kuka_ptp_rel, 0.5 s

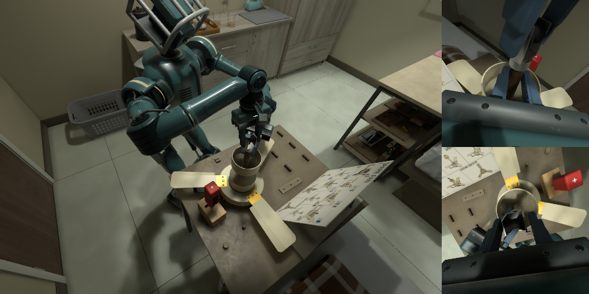R joints 120 41 -94 97 -77 103 94, 468 -202 1108, 17 -12 -98, -61 -79 -1, 46. L joints 72 10 -68 87 -83 39 -27, 470 -196 1043, 4 -95 -31, -100 -4 0, 22. Torso joints 340. Base. Camera 558 -655 1607, -25 59 -77, 90 44 4

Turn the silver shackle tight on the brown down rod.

R: PTP_REL {A1 -2.32, A2 -0.51, A3 1.53, A4 -7.49, A5 7.10, A6 2.15, A7 -4.52}
L: GRIP(0.0)
